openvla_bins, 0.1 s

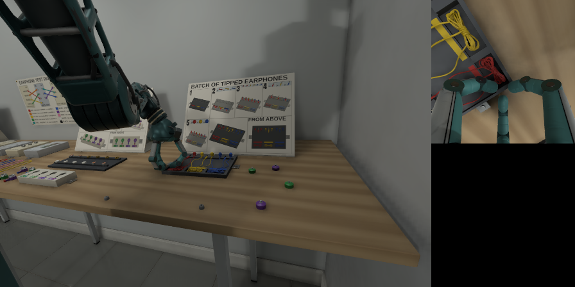R -160 83 621, 3 99 12, -98 6 -19, 21, tips 0 -19 136, 16 9 136, -16 9 137. Base. Camera 255, -10 -95 -30

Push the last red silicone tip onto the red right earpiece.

128 126 128 128 128 128 37 128 128 128 128 128 128 128 128 128 128 128 128
